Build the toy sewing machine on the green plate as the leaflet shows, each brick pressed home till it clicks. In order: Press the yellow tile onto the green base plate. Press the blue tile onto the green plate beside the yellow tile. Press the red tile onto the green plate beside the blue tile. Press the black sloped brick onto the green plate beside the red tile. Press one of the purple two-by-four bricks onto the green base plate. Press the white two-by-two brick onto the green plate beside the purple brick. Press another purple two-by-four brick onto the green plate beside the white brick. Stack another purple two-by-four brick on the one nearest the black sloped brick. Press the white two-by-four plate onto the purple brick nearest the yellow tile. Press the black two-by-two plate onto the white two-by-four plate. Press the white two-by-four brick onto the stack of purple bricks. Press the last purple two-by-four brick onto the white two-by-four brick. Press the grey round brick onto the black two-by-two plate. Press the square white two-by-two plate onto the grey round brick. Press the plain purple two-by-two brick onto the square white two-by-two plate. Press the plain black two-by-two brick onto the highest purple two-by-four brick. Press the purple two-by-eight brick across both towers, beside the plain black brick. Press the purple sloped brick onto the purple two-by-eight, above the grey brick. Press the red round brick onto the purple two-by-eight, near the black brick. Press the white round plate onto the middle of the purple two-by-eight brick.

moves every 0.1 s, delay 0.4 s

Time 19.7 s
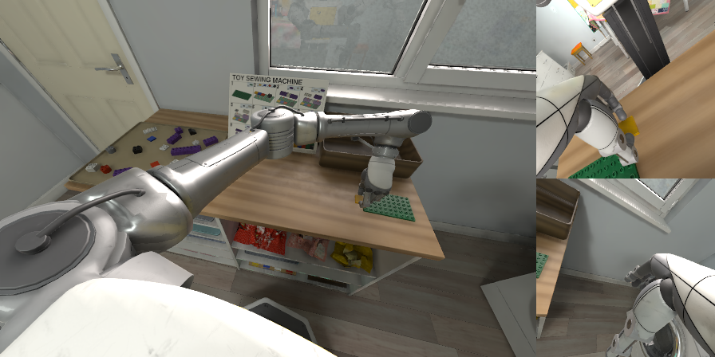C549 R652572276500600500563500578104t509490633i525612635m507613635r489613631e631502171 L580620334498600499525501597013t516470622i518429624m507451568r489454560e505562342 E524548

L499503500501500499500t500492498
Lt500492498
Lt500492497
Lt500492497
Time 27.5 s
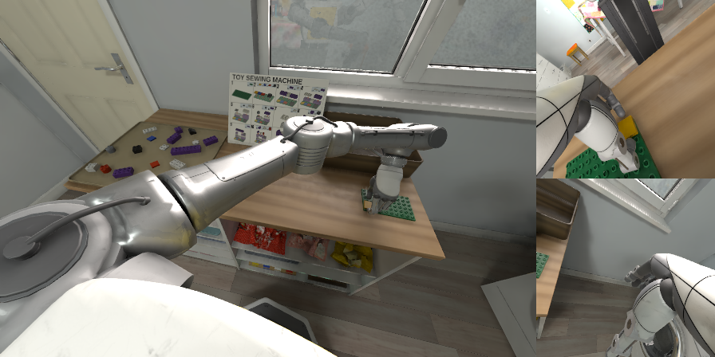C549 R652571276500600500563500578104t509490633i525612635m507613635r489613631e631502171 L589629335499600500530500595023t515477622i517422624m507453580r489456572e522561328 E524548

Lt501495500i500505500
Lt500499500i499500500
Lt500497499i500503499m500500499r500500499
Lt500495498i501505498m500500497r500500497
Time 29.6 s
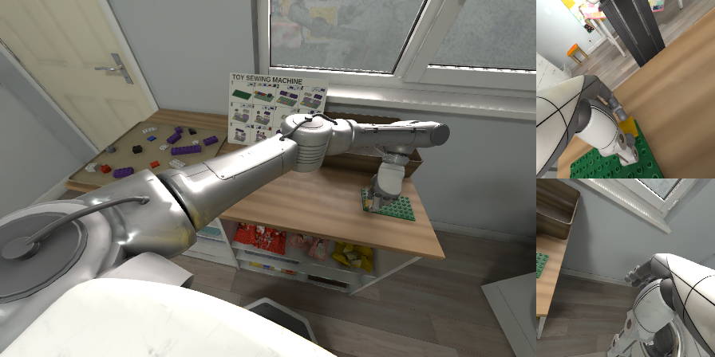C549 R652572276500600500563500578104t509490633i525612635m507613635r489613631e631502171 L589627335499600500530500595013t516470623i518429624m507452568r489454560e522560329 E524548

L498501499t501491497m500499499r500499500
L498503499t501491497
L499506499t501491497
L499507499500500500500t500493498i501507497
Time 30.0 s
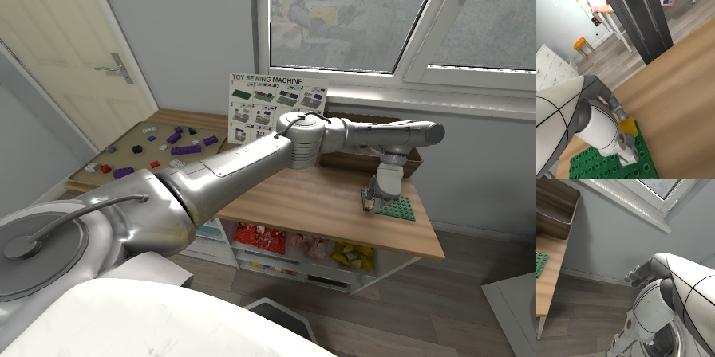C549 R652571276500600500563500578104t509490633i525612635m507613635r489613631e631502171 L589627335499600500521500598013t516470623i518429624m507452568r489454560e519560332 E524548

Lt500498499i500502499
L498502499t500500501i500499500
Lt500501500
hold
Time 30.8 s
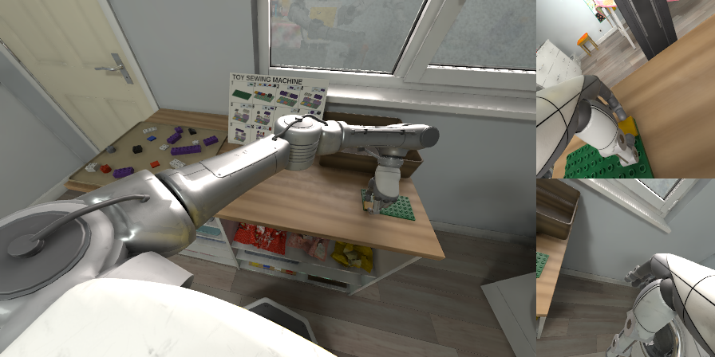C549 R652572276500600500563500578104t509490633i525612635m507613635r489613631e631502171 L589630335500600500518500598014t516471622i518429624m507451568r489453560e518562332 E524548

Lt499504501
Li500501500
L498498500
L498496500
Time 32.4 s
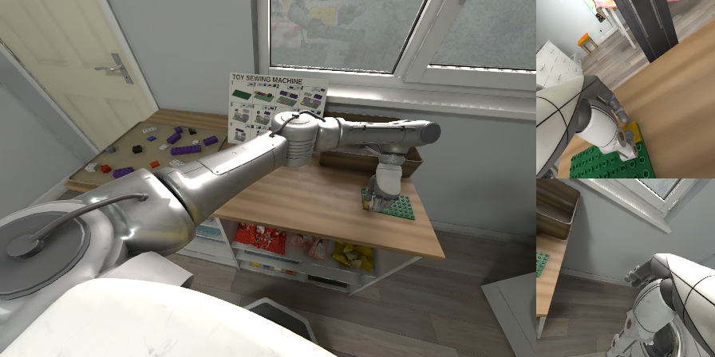C549 R652572276500600500563500578104t509490633i525612635m507613635r489613631e631502171 L589627335500600500518500598003t517464623i519435624m507453580r489456571e516561334 E524548

L498511500
L498513500
L498513500t500501501i499498502
Lt500498500i500501501m500500499r500500499
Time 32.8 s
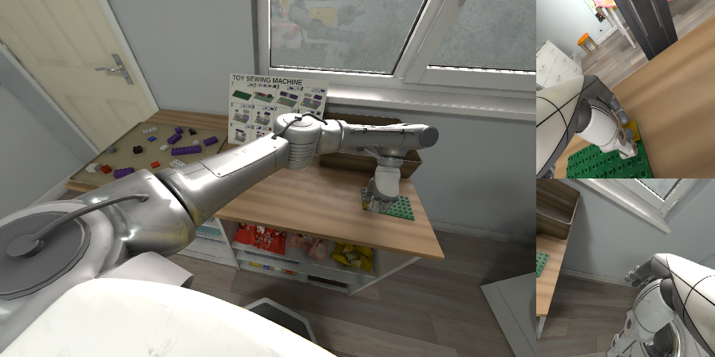C549 R652572276500600500563500578104t509490633i525612635m507613635r489613631e631502171 L589630335501600500518500598001t518462622i519437623m506453580r489456571e518561333 E524548

Lt500494500i500504500m500500497r500500497
Lt500493500i500505500m500500496
L497510500t500495500r500500497
L497504499t500496501i500501501m500500497r500500497
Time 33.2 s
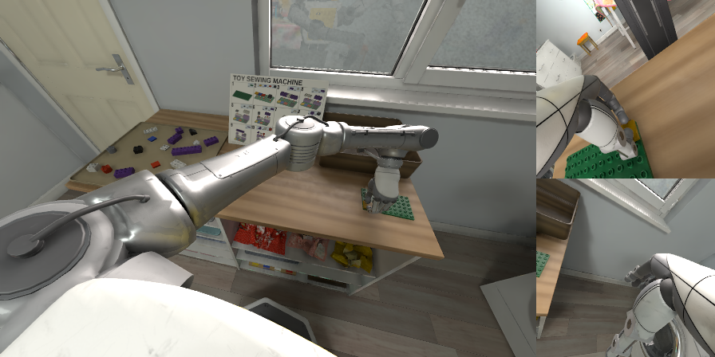C548 R652572276500600500563500578104t509490633i525612635m507613635r489613631e632502172 L590631335500600500518500598001t518463621i519437621m506453580r489456571e519562333 E524548

L497498499t500497501m500500497r500500497
L497496499
L498493498t500499501m500500498r500500498
L498486498500499500500t498504501i499495501m501500500r500499500
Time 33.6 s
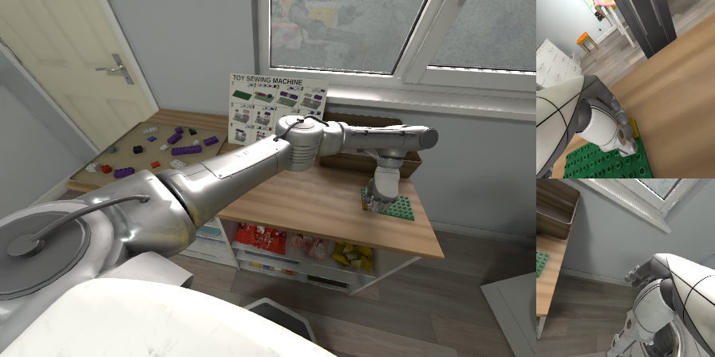C549 R652572276500600500563500578104t509490633i525612635m507613635r489613631e632502172 L590631335500600500518499598000t518458619i520443619m507454576r489456568e519562332 E524548

L496479500500498500500t497514502i498486503m500500502r500500504
L484480506500493500500t496520501i497480502r500501506
L471484512500487500500t497517501i498484502m500500502r500501506e456491533
L463490515500483500500i499491500m500499506r500500503e448493535
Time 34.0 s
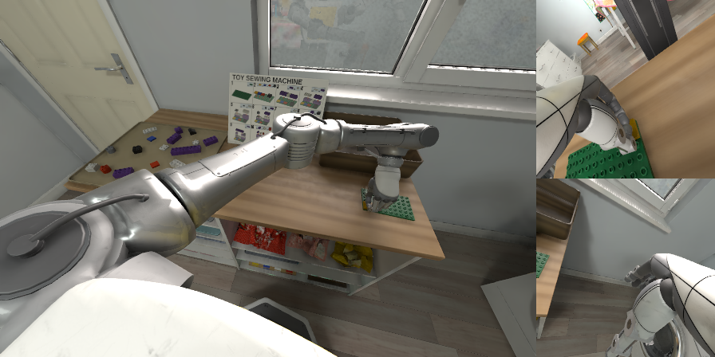C549 R652572276500600500563500578104t509490633i525612635m507613635r489613631e631502171 L589629335500600500518500598000t519457621i520442621m507453573r489456565e517561333 E524548

L463495514499481500500e448497529
L465498512499481500500e449498524
L466499512499481500500m500500501e451497520
L467499513499481500500
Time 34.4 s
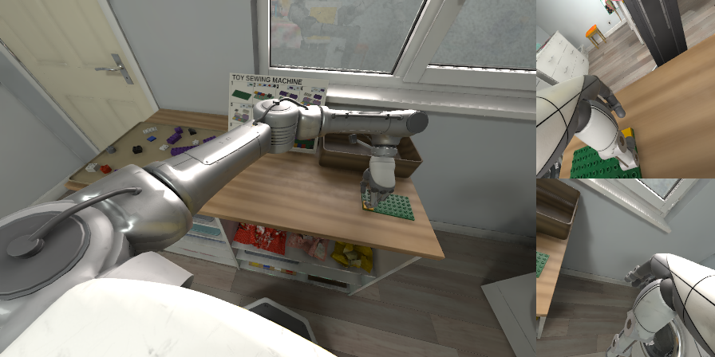C549 R652572276500600500563500578104t509490633i525612635m507613635r489613631e631502171 L582621338500600501505499600022t515476622i517422624m507454575r489457571e506557342 E524548

L467498514499481500500
L466500513500481500500
L466499513500480499500
L466499513500481500500e452493505
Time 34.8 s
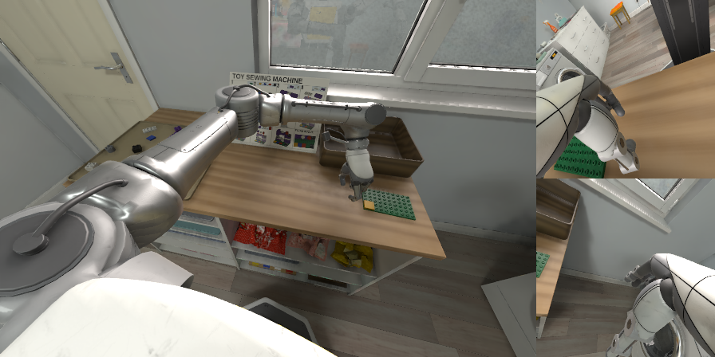C549 R652571276500600500563500578104t509490633i525612635m507613635r489613631e631502171 L568620344500600501477499597025t515478622i517420623m507453580r489457571e484554353 E524548

Re504501502 L466498513499481500500e456492502
L467498513499481500500e456492500
L467498513500481500500
L466499513500481500500
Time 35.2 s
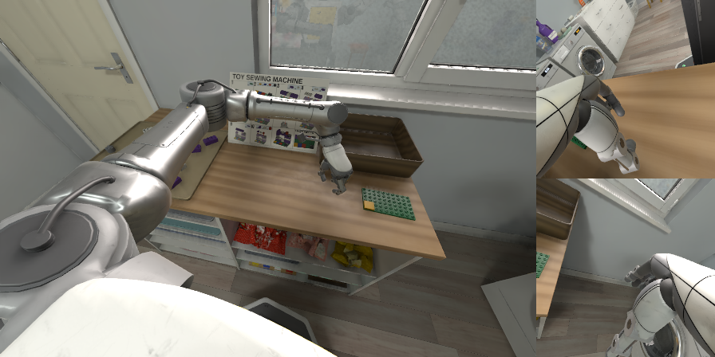C549 R652571276500600500563500578104t509490633i525612635m507613635r489613631e631502171 L554620349500600501450500587025t515478622i517420623m507453580r489457571e463553358 E524548

L466498513500481500500
L466499513500481500500
L467498512500481500500e464489491
L467498512500481500500e464488489
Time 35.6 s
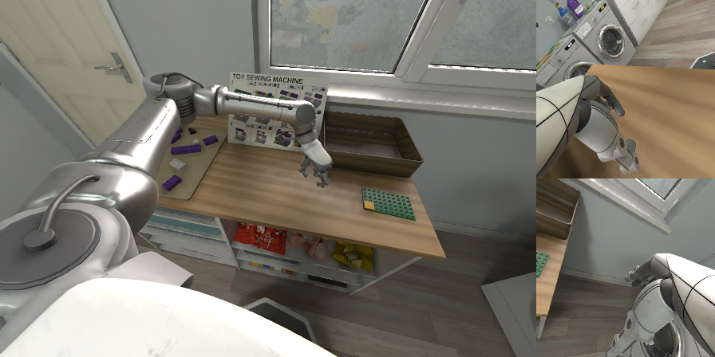C549 R652571276500600500563500578104t509490633i525612635m507613635r489613631e631502171 L541620355500600500428500570025t515478622i517420623m507453580r489457571e444549358 E524548

L466498513500481500500e464488487
L466498513500481500500e466489486
L467498513500481500500
L467498513500481500500
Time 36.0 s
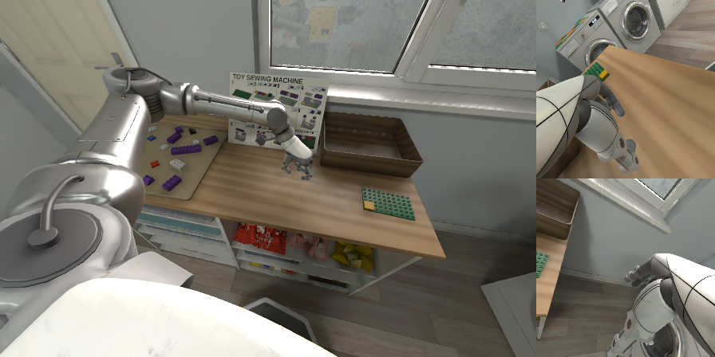C549 R653571276500600500563500578104t509490633i525612635m507613635r489613631e632502171 L527620361500600500412500547025t515478622i517420623m507453580r489457571e427546355 E524548

L467498512500481500500
L467498512500481500500
L467498512500481500500
L466497513501481500500
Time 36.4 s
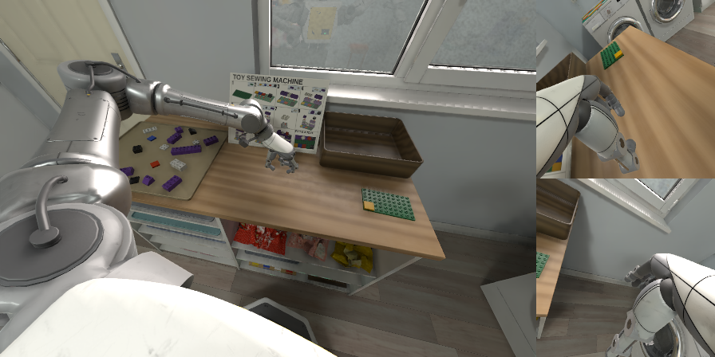C549 R653572276500600500563500578104t509490633i525612635m507613635r489613631e632502171 L514619366500600500402500521025t515478622i517420623m507453580r489457571e412541349 E524548

L466497512501481500500
L467498512500481500500
L467498512500481500500
L467498513500481500500e483493483
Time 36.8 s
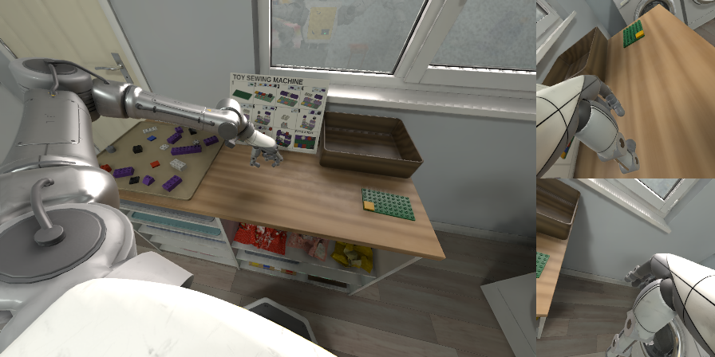C549 R653572276500600500563500578104t509490633i525612635m507613635r489613631e632502171 L500618372500600500400500492025t515478622i517420623m507453580r489457571e400538341 E524548

L467498513500481500500e485494484
L468497512500481500500
L467497512501481500500
L467497512501481501500
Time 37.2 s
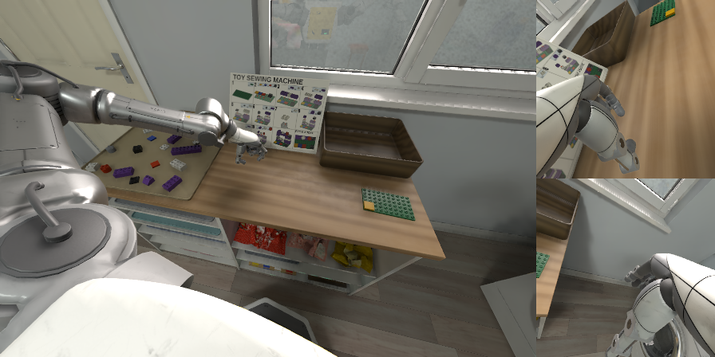C549 R653572276500600500563500578104t509490633i525612635m507613635r489613631e632502171 L486617378500600500406500465025t515478622i517420623m507453580r489457571e390536333 E524548

L467497512500481501500
L467498512500481500500
L467497513500481500500
L467497513500481500500
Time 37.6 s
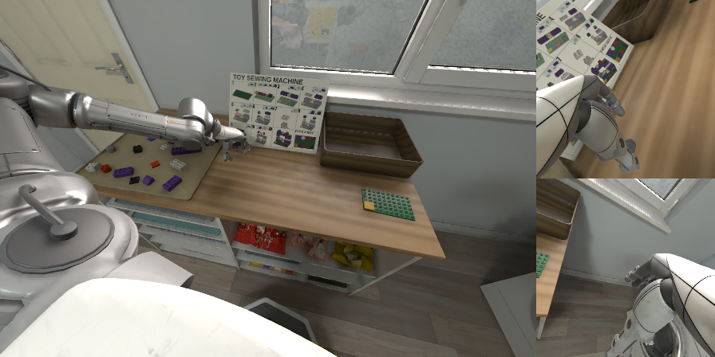C549 R653572276500600500563500578104t509490633i525612635m507613635r489613631e632502171 L472617383500600500420500441025t515478622i517420623m507453580r489457571e383534325 E524548

L468497513501481500500
L468497513501481500500
L468497512500481500500
L467497512500481501500
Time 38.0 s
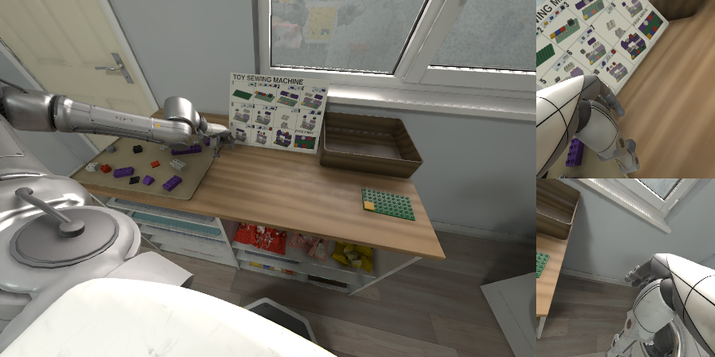C549 R653572276500600500563500578104t509490633i525612635m507613635r489613631e632502171 L459616389500600499439500421025t515478622i517420623m507453580r489457571e378532319 E524548

L467497512500481501500
L468497513500481500500
L467497513501481500500
L467497512501481501500
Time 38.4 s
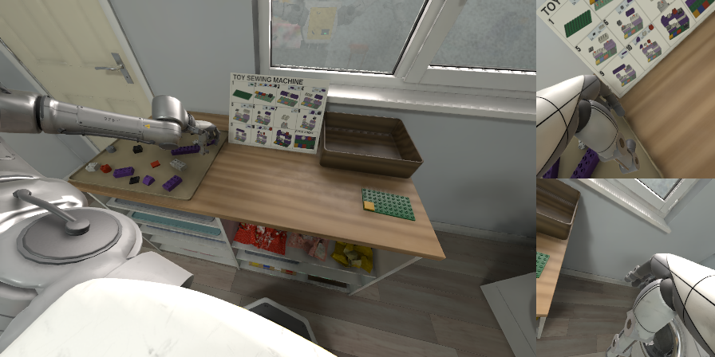C549 R653572276500600500563500578104t509490633i525612635m507613635r489613631e632502171 L445615394501600500464500407025t515478622i517420623m507453580r489457571e375531315 E524548

L468497512500481501500
L469497513500481500500
L468497513500481500500
L468496513500481501500
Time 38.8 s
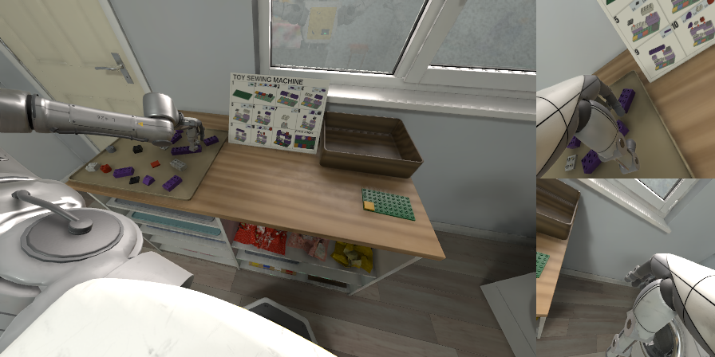C549 R653572276500600500563500578104t509490633i525612635m507613635r489613631e632502171 L431614400500600500491500400025t515478622i517420623m507453580r489457571e374530312 E524548

L468496512500480501500
L468496513501480501500
L468497513501481501500e504502507
L468496513500481501500e505501508
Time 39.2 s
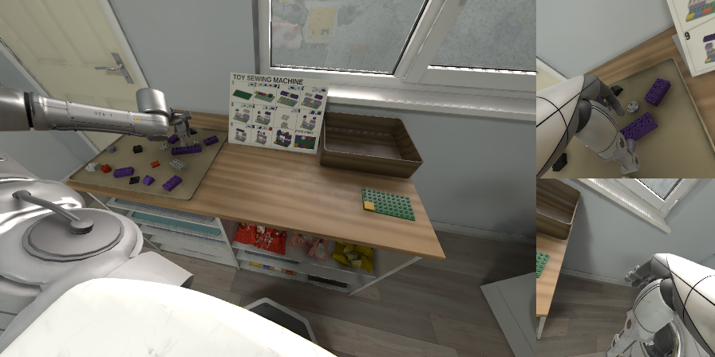C549 R653572276500600500563500578104t509490633i525612635m507613635r489613631e633502171 L418613406501600499519499402025t515478622i517420623m507453580r489457571e374530312 E524548

L468495513500481500500
L468496513500481501500
L468496513500481501500
L468496513500481501500
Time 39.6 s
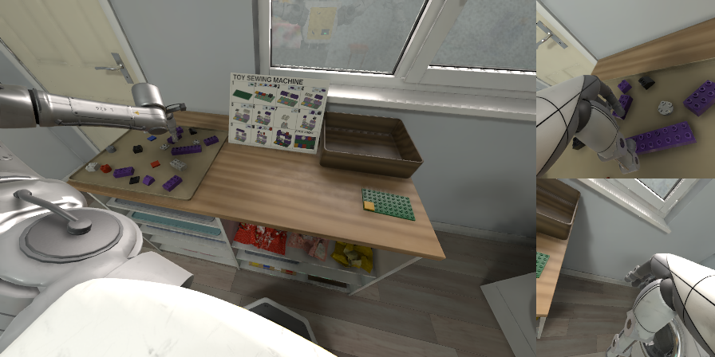C549 R653572276500600500563500578104t509490633i525612635m507613635r489613631e633502171 L404612412500600500546500411025t515478622i517420623m507453580r489457571e375531314 E524548

L468496513501481501500
L464496515501482501500
L460495517501484501500
L459496517500490500500
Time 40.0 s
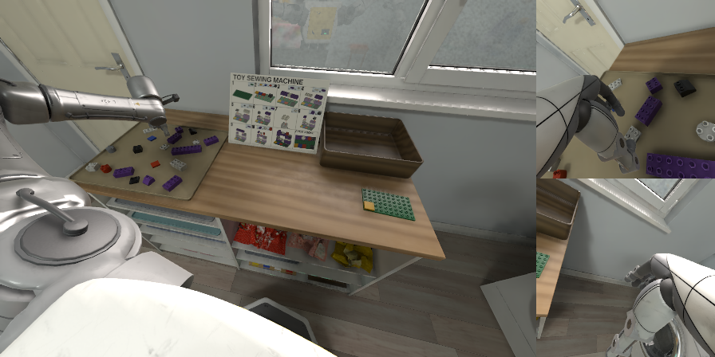C549 R653572276500600500563500578104t509490633i525612635m507613635r489613631e633502171 L391611418501600499569499427025t515478622i517420623m507453580r489457571e377532318 E524548

L461497516
L467499513501499501500
L475500510e508506510
L486500505
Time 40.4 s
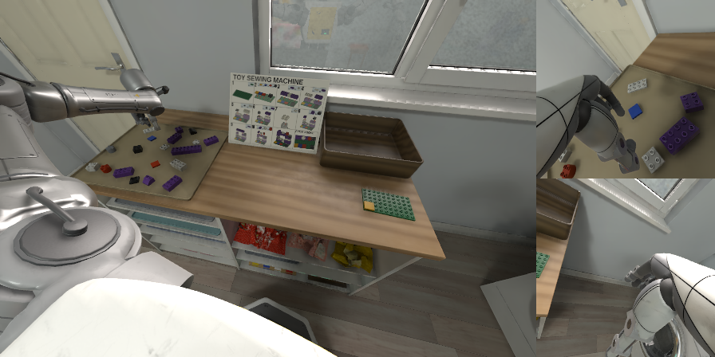C549 R653572276500600500563500578104t509490633i525612635m507613635r489613631e632502171 L375609424501600500584499446025t515478622i517420623m507453580r489457571e380536323 E524548

L496499502
hold
L500498499
hold
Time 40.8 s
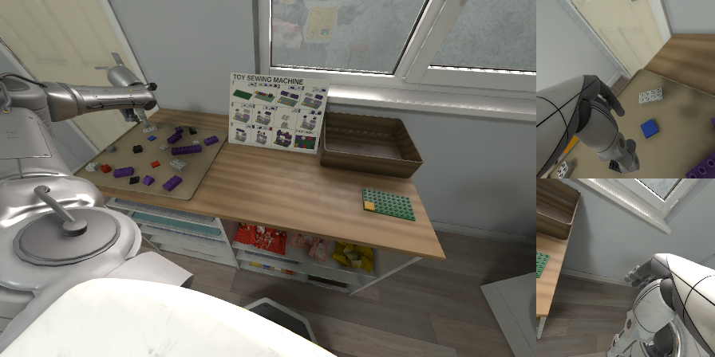C549 R653571276500600500563500578104t509490633i525612635m507613635r489613631e633502171 L362610430501600500585499448025t515478622i517420623m507453580r489457571e384540327 E524548

L498501500
L496504501
L496503501
hold
hold
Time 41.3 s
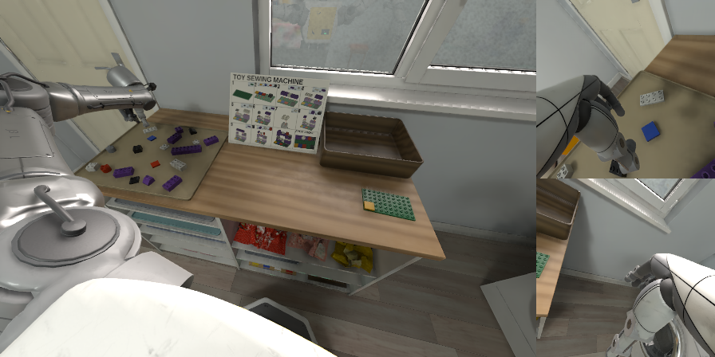C549 R653571276500600500563500578104t509490633i525612635m507613635r489613631e632502171 L362610430500600500585500448025t515478622i517420623m507453580r489457571e384540328 E524548

hold
hold
hold
L502499498
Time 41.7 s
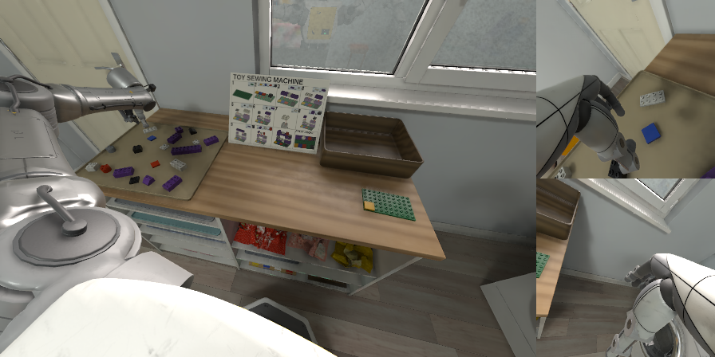C549 R653571276500600500563500578104t509490633i525612635m507613635r489613631e633502171 L360611431500600500585500448025t515478622i517420623m507453580r489457571e385541329 E524548

hold
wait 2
L500506502
L500514506
L500525509500501500500
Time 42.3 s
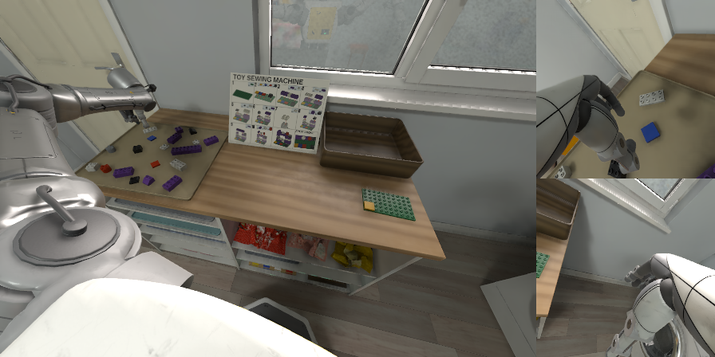C549 R653571276500600500563500578104t509490633i525612635m507613635r489613631e633502171 L361611431500600500585500448025t515478622i517420623m507453580r489457571e385541328 E524548

L499531511
L499533507
L500528503
L499520500
L500513499
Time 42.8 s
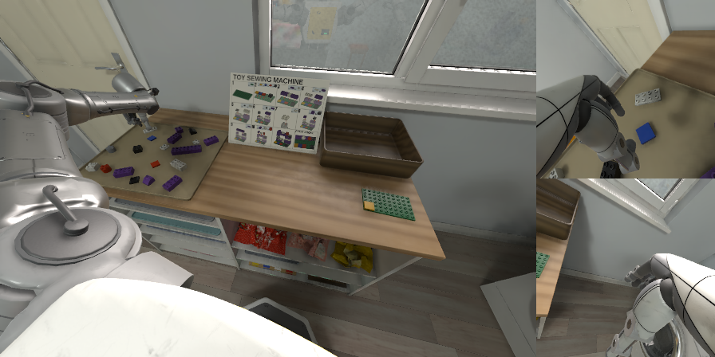C549 R653571276500600500563500578104t509490633i525612635m507613635r489613631e633502171 L361617433500600500585500447025t515478622i517420623m507453580r489457571e387545332 E524548

L500506499
hold
hold
Lt500498500i500501500
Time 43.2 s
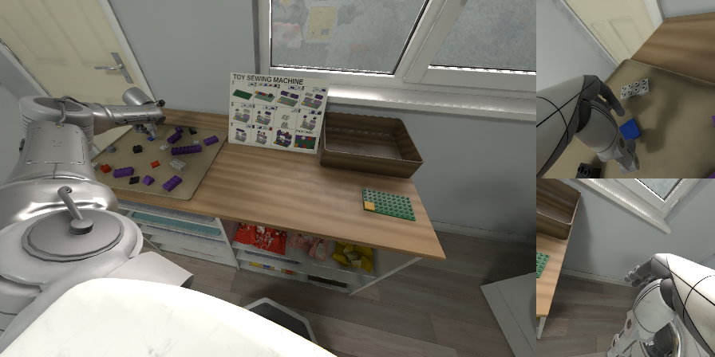C549 R653571276500600500563500578104t509490633i525612635m507613635r489613631e632502171 L360629435500600500585499447025t515478622i517420623m507453580r489457571e391554335 E524548

Lt501495500i500505500
hold
Lt501495500i501505500
Lt501495500i501505500
Lt501495500i501505500
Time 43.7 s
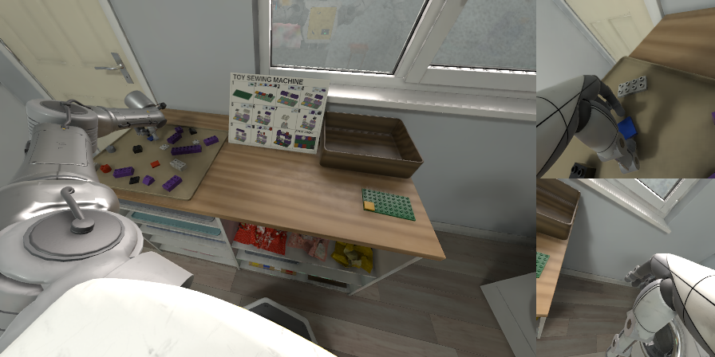C549 R653571276500600500563500578104t509490633i525612635m507613635r489613631e632502171 L360631436500600500585500447025t515478622i517420623m507453580r489457571e392555335 E524548

Lt501495500i500505500
Lt500499500i500501500
Lt500496499i500503499m500500499r500500499
Lt500495498i500504498m500500497r500500497
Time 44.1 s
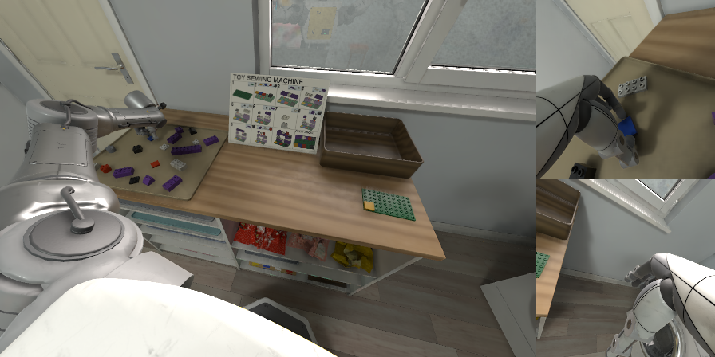C549 R653571276500600500563500578104t509490633i525612635m507613635r489613631e632502171 L360631436500600500585500447016t516472622i518427623m507453580r489457571e392555335 E524548

Lt501494498i501506498m500500496
Lr500500497
Lm500500497r500500497
Lt501493498i501506498m500500497r500500497
Lt501492498i501507498m500500497r500500497
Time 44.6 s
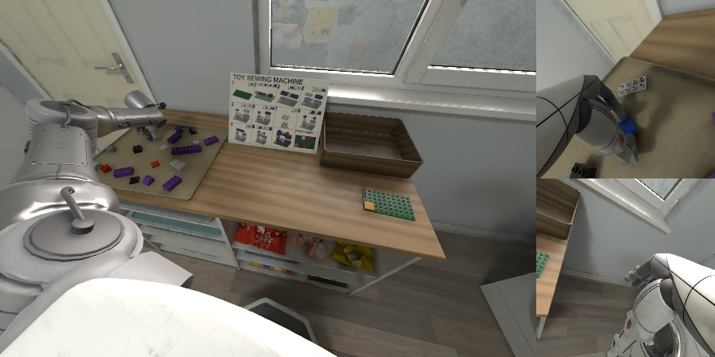C549 R653571276500600500563500578104t509490633i525612635m507613635r489613631e632502171 L360631436500600500585500447013t516470622i518429623m507453578r489456570e392555336 E524548

Lt501491498i501508498m500500497r500499497
hold
Lt500491497i501508497m500500497r500499497
hold
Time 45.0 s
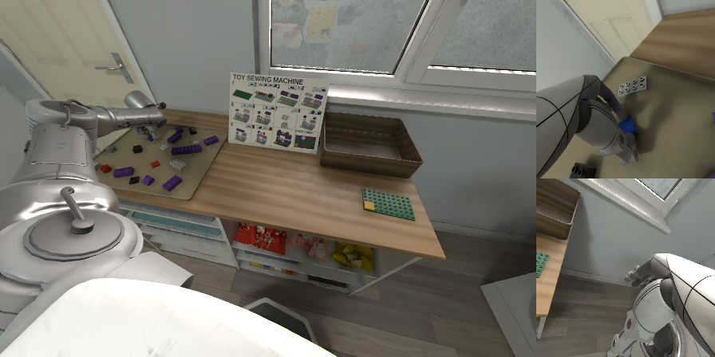C549 R653571276500600500563500578104t509490633i525612635m507613635r489613631e632502171 L360631436500600500585500447013t516470622i518429623m507453574r489456566e392555336 E524548

L500498499t500491497m500500497r500499498
L500490498
L503481497500501500500t500491497m500499498r499499499
L517476490500503500500
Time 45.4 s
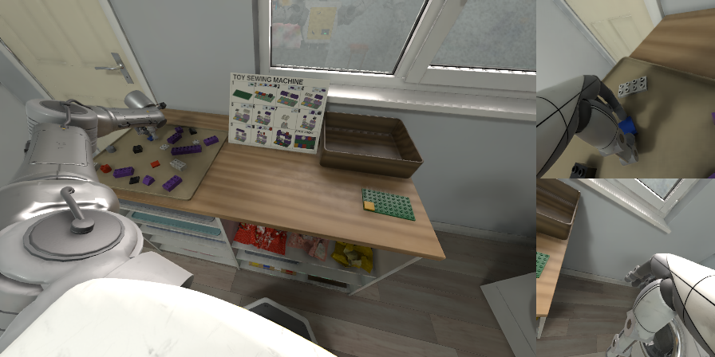C549 R653571276500600500563500578104t509490633i525612635m507613635r489613631e632502171 L360631436500600500585500447012t516470623i518429624m507453571r489455562e392555336 E524548

L532475482500505500500e481470481
L542476476500507500500t500491498r500499499e481469480
L547479474499508500500t500491498e484475480
L549484473499508499500t500491497e488480484
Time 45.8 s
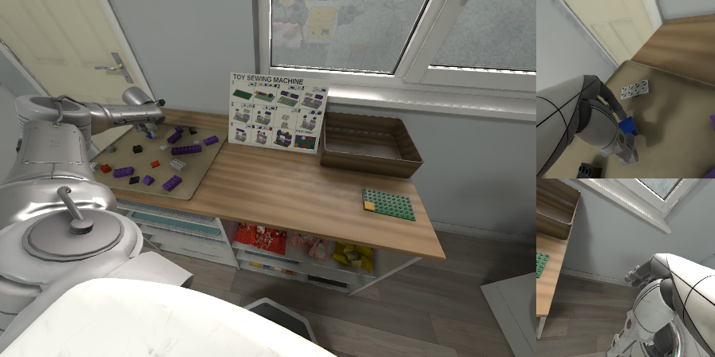C549 R653571276500600500563500578104t509490633i525612635m507613635r489613631e633502171 L361626435500600500584500446013t516470622i518429624m507452568r489454561e391552334 E524548

L550487474499509499500t500491497
L550490474499509499500t500491497
L551493474499509499500t500491497
L552495474499508499500t500491497
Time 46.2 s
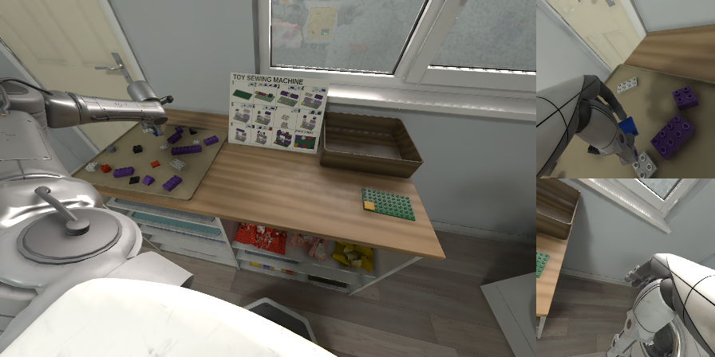C549 R653571276500600500563500578104t509490633i525612635m507613635r489613631e632502171 L379618426499600500578501438013t516470623i518429624m507452568r489453560e382541326 E524548

L552497474499509499500t500491497
L552498475499509499500t500491497
L552499475500509499500t500491498
L552501475500509499500t500491498e507502509
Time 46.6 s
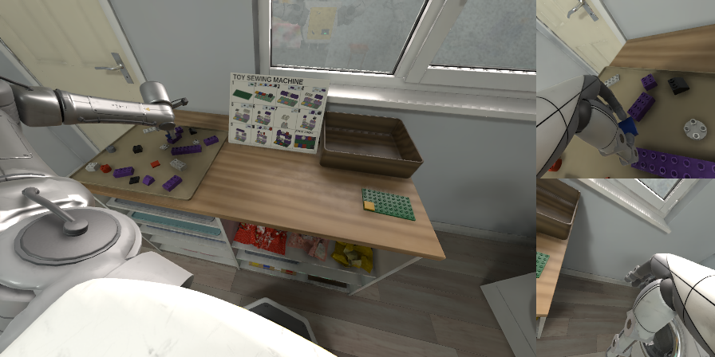C549 R653571276500600500563500578104t509490633i525612635m507613635r489613631e633502171 L400614415499600500570501428013t516470622i518429624m507452568r489453560e379535321 E524548

L552502475499508499500t500491497e509503512
L553502476499508499500t500491497
L552503476499509500500t500491497
L552503476499509500500t500491497
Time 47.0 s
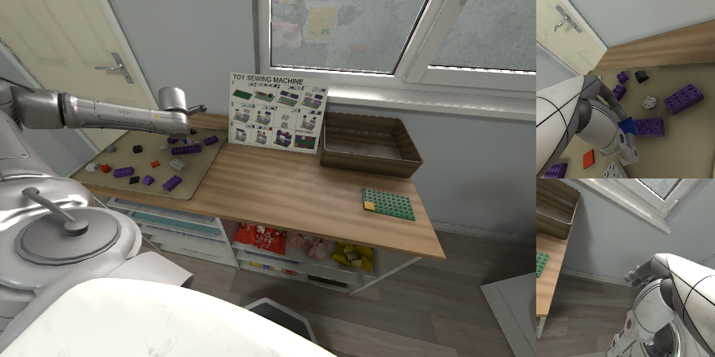C549 R653571276500600500563500578104t509490633i525612635m507613635r489613631e632502171 L421613405499600501560501420013t516470623i518429624m507452568r489453560e379534321 E524548

L552503476499509499500t500491497
L551503476500509499500t500491497e520512521
L551504476500509500500t500491497e523513523
L552503476499509500500t500491497e528513525
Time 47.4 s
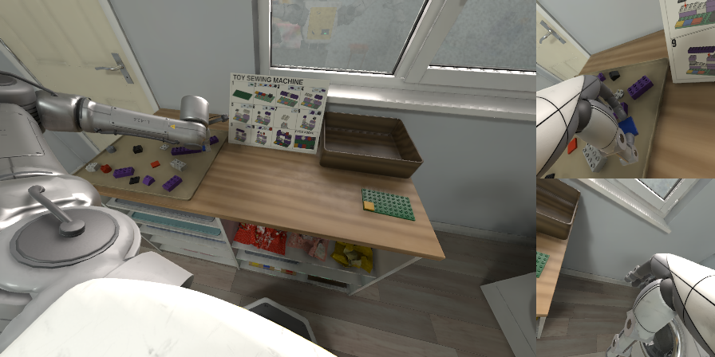C549 R653572276500600500563500578104t509490633i525612635m507613635r489613631e632502171 L443615395499600500550501413013t516469623i518429624m507452568r489453560e383537326 E524548

L552503477499508500500t500491497
L551502478500508500500t500491497
L551503477500509499500t500491498
L551502477500509499500t500491498e540516523
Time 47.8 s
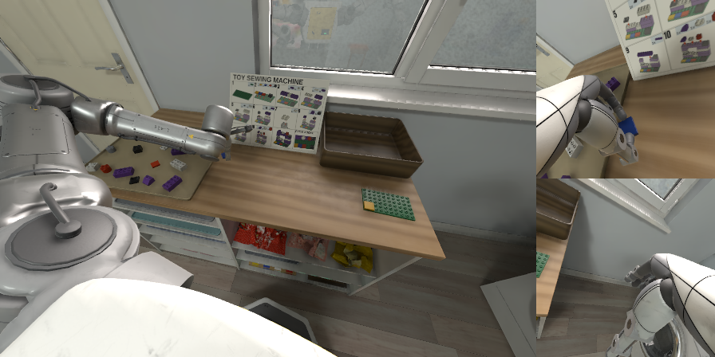C549 R653571276500600500563500578104t509490633i525612635m507613635r489613631e632502171 L465616385499600500538501408013t516469622i518429624m507452568r489453560e391542335 E524548

L552502477500509500500t500491497e543514522
L552502478499509500500t500491497e545512520
L552502478499508499500t500491497e547511518
L552501479500508499500t500492497
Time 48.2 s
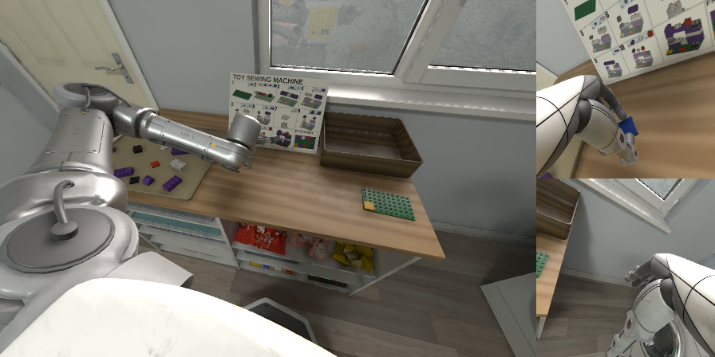C549 R653572276500600500563500578104t509490633i525612635m507613635r489613631e632502171 L487618376500600500527500404013t516469623i518429624m507452568r489453560e404550345 E524548

L551501479500509500500t500492497
L551500479500509500500t500491497
L551501479500509500500t500491498e550506507
L552501479500508499500t500491498e551504504
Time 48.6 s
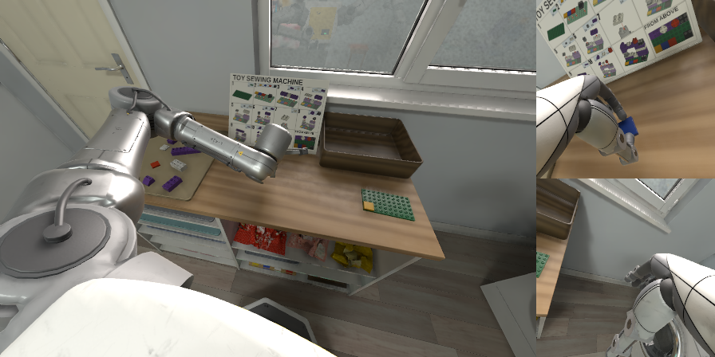C549 R653572276500600500563500578104t509490633i525612635m507613635r489613631e632501171 L509619366500600500515500401013t516469623i518429624m507452568r489453560e423554353 E524548

L552500479500508499500t500491497
L552500479500509499500t500491497
L552500480500509499500t500491497e550505495
L551500480500509499500t500491497e549501493
